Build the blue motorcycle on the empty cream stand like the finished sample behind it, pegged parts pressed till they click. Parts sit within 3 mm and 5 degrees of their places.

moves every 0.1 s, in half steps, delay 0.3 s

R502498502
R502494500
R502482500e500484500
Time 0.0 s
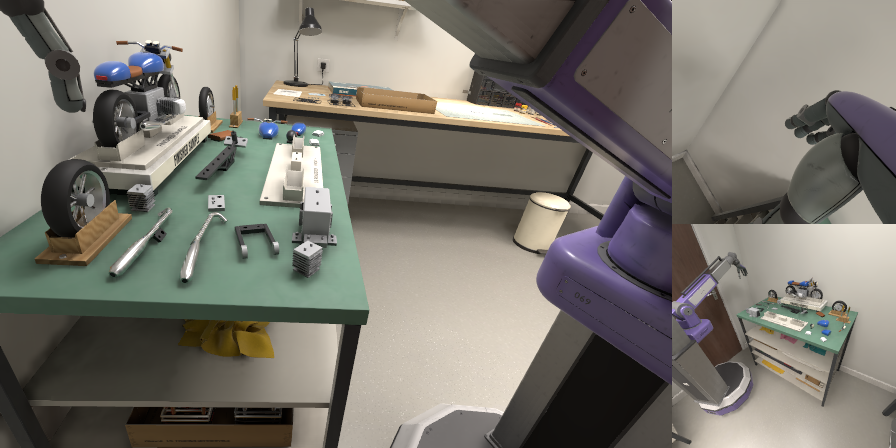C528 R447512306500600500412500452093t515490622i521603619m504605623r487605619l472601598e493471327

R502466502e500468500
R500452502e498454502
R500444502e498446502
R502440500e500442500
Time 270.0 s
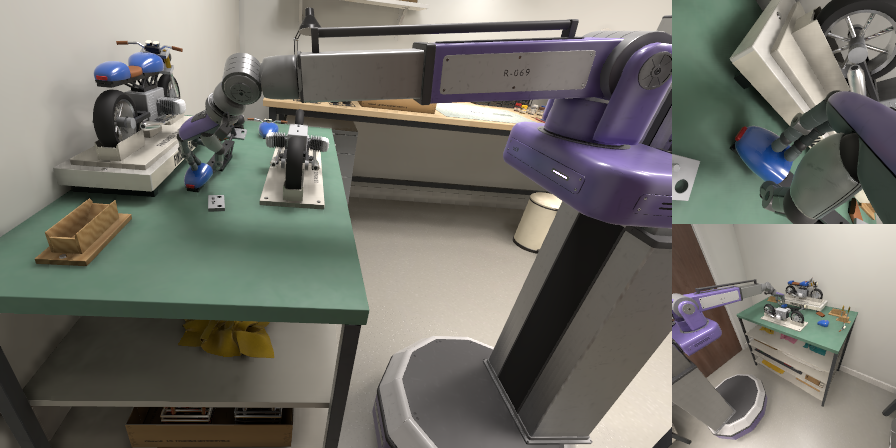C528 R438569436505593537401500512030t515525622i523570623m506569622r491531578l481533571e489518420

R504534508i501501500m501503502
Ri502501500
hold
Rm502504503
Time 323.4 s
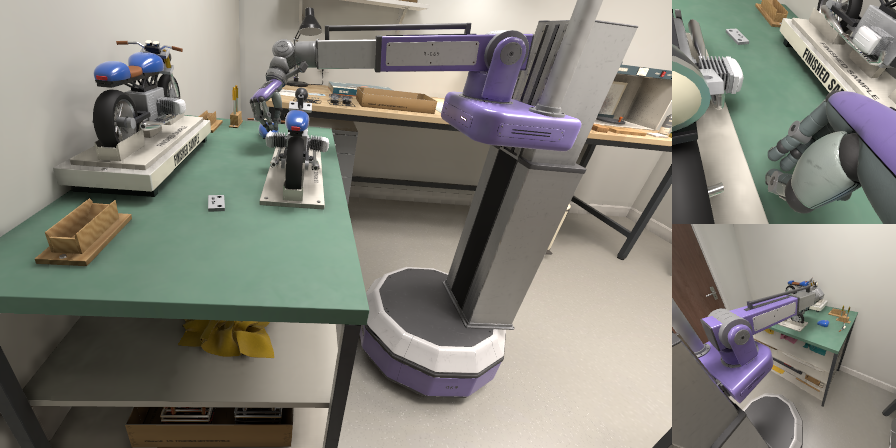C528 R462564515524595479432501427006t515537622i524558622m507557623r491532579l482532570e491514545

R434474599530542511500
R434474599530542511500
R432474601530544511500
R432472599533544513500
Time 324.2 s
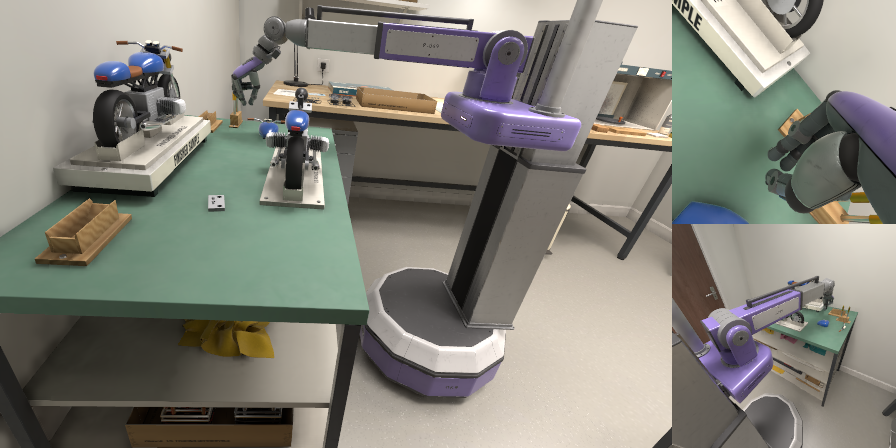C528 R434555553508599509403509478006t515537622i524558622m507557623r491532579l482532570e483502555

R447480576524534509500
R458482558520526507500
R474488539514518505500
R487494521508508504500
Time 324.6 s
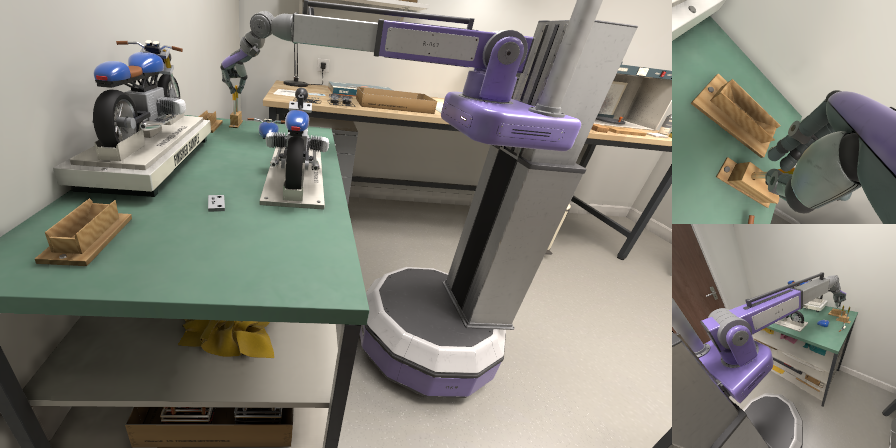C528 R421550573506596526400504507006t515537622i524558622m507557623r491532579l482532570e472499557

R498496508504502502500
R502498504
Rt497501500
hold
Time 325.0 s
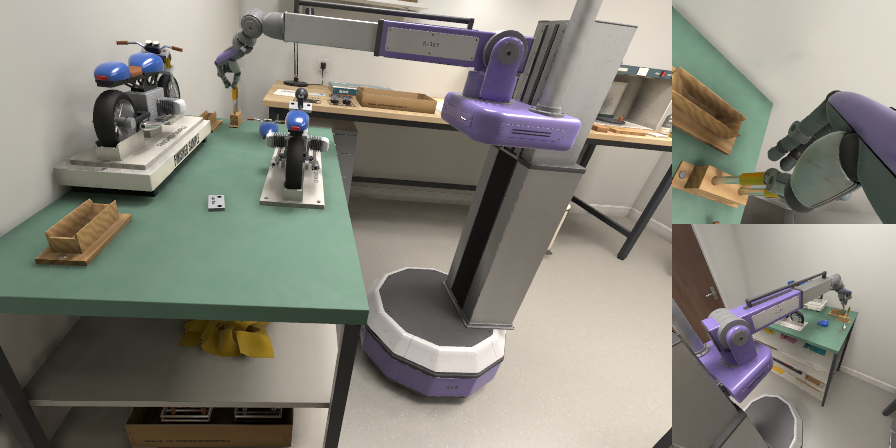C528 R415548579506594533402500518006t517537622i524558622m507557623r491532579l482532570e465499558

R502492502t496501500
R502476502
R506470506496494500500
R510474508488484502500t500500499
R513478514478474503500t501497500i500503501m500503500
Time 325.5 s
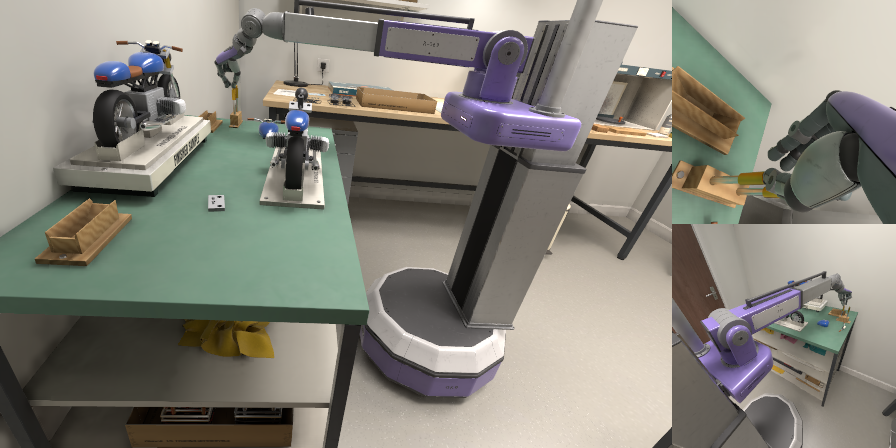C528 R415547580506594534402500518006t516537622i524558622m507557623r491532579l482532570e465499558

R515480519472464503500t501493500i500506501m500507500
R517482523470456501500t501491500i500508501m500509500
R515482523468452497500
R511484522472456495500
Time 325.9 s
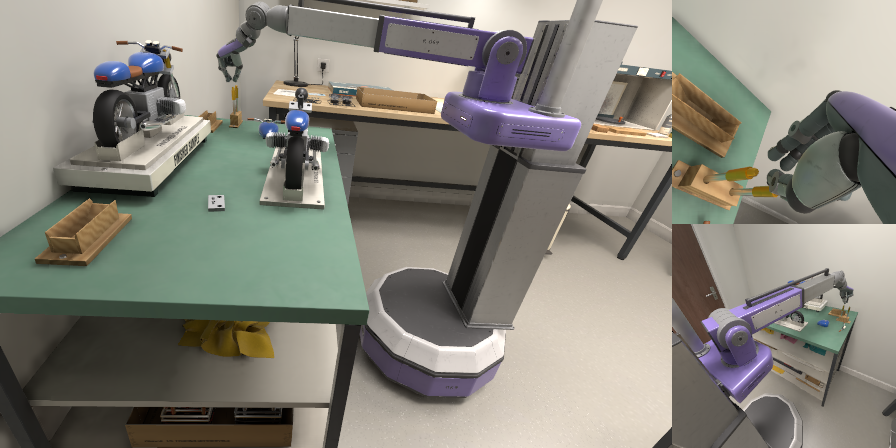C528 R417543581502596527400500508006t514537622i524558622m507558623r491532579l482532570e468494564

R509488516478468495500
R506492508486480497500
R504496504
hold
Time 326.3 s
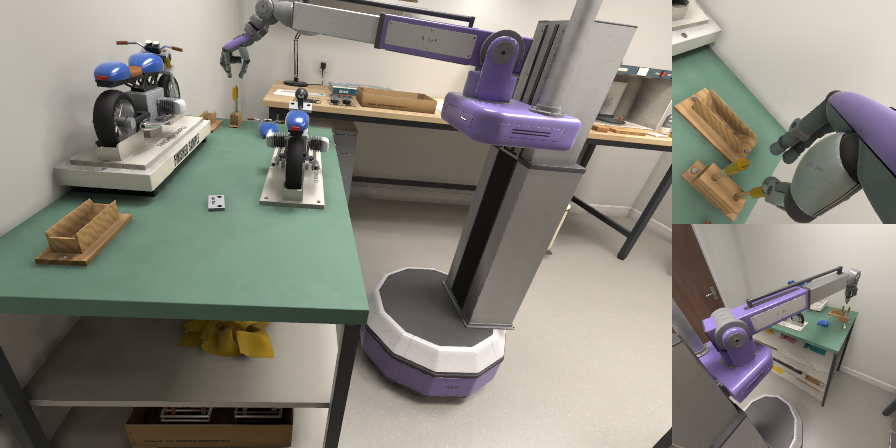C528 R419540585499600507403500477022t515529622i524566623m507567623r491532579l482532570e470490584

hold
hold
hold
R501518486
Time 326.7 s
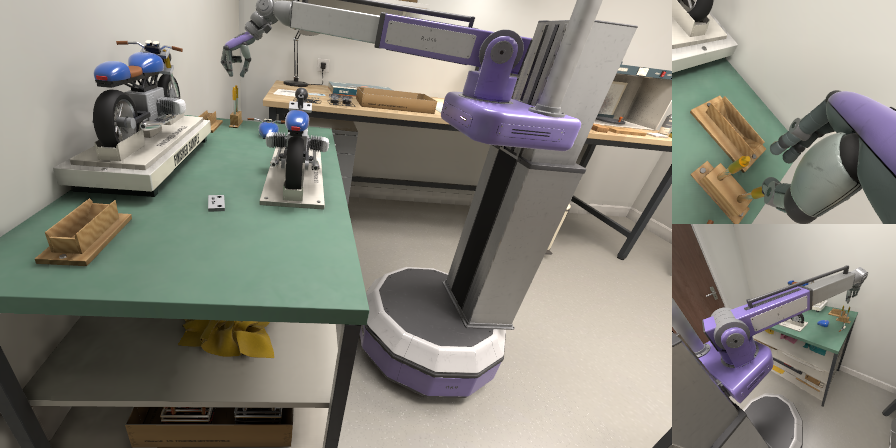C528 R419539585500600501405500469023t515529622i524566623m507567623r491532579l482532570e469490589

R499538472498500500500
R497550470
R497550480
R502542490
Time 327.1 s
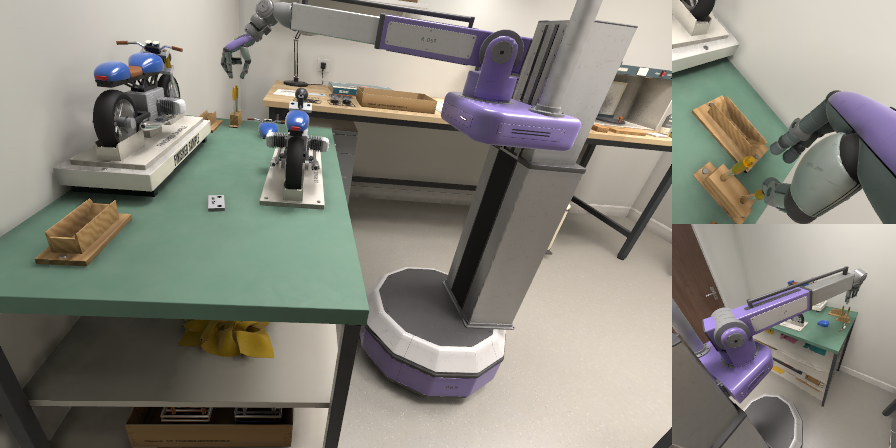C528 R419542584500600500405500469023t515529622i524566623m507567623r491532579l482532570e469491589

R502532498t500501500i500495499m500498500
R502520500t500504501i500492499m500494500
R502508502
Rt500505500i500497499m500494500
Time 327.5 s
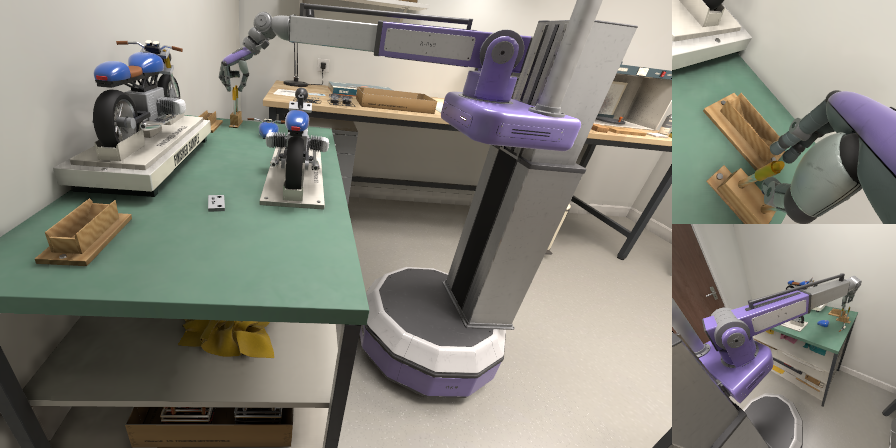C528 R419551580500600500405500469023t515529622i524566623m507567623r491532579l482532570e468500585

Rt500506500i500498500m500495500
R502498500t500502499m500499499
Rt501507498i499496499m499497499r500499498l501500499
Rt500502500i500499500m500499500r500500499l501500500
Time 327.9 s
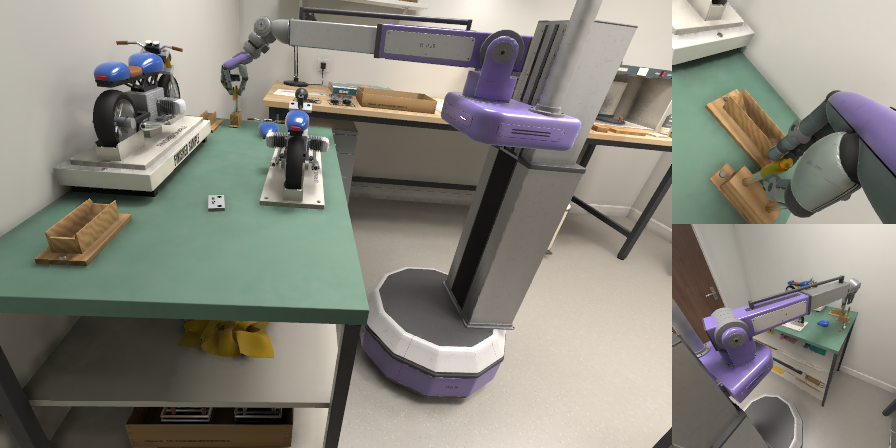C528 R419554580500600500405500469012t515533622i524559622m507560623r491532579l482532570e468502585

Rt500504499i500498500m500497500
Rt501508497i499496499m500496498r500499496l501500498
Rt501512495i499494498m499494497l501499496
Rt501508497i499497499m499496498l502499496
